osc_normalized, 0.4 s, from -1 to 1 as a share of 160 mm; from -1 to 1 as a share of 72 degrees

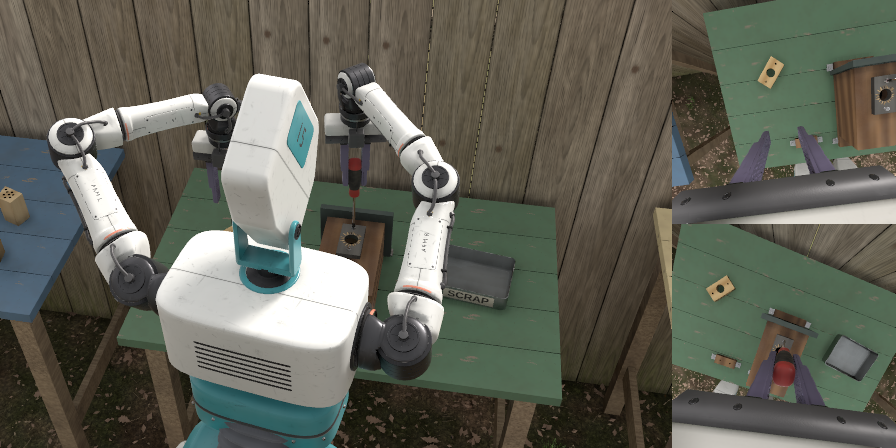R 550 -10 297, 1 0 -100, 34 -94 0, 29. L 450 250 257, 0 0 -100, 13 -99 0, 50. Base. Camera -804 -384 1489, 69 21 -69, 30 -95 0

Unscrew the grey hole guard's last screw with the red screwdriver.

[0.001, 0.001, 0.038, -0.002, -0.003, 0.005, 1.00, 0.000, 0.000, 0.000, 0.000, 0.000, 0.000, 0.21, 0.000, 0.000, 0.000]
